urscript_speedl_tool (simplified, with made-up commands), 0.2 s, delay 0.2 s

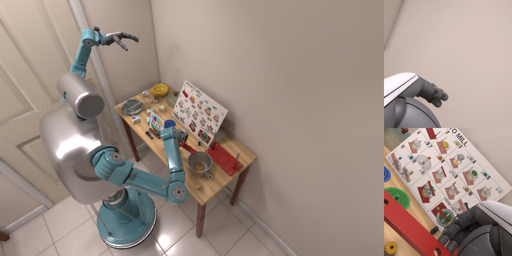R -58 1015 771, 0 100 1, 58 0 82, 23, tips 15 28 124, 24 66 125, 7 65 125. L -341 607 1162, 89 34 -31, -33 1 -94, 96, tips 15 12 123, 21 -106 124, 4 -106 125. Base. Camera 1211, 0 75 66, 100 0 0

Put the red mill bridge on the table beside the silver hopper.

right: speedl(in_tool([0.000, 0.000, 0.000, 0.00, 0.00, 0.00]), a=5)
right: rq_move(235)
right: set_thumb([0.000, 0.000, 0.000])
right: set_index([0.000, 0.000, 0.000])
right: set_middle([0.000, 0.000, 0.000])
left: speedl(in_tool([0.000, 0.000, 0.000, 0.00, 0.00, 0.00]), a=5)
left: rq_move(0)
left: set_thumb([0.000, 0.000, 0.000])
left: set_index([0.000, 0.000, 0.000])
left: set_middle([0.000, 0.000, 0.000])
set_base([-0.035, 0.104, -0.40])
